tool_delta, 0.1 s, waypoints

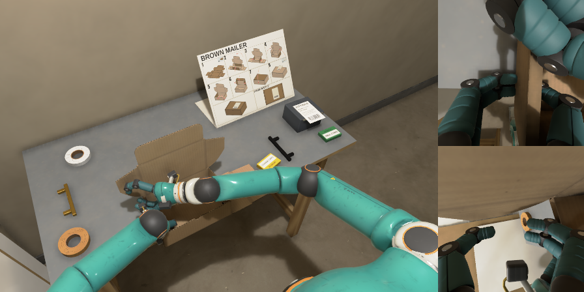R -248 795 523, -95 30 8, 29 96 -2, 46, tips 0 -33 130, 12 31 130, -12 28 131. L -188 920 473, -14 92 36, 87 -6 49, 4, tips 0 23 130, 12 2 129, -12 2 130. Base. Camera 930, 1 74 68, 100 -1 0

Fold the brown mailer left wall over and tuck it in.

R503522506501500500510t500500501i500504500m500516500 L501501500499500499496t500484490i500514487m500512492 B500500500
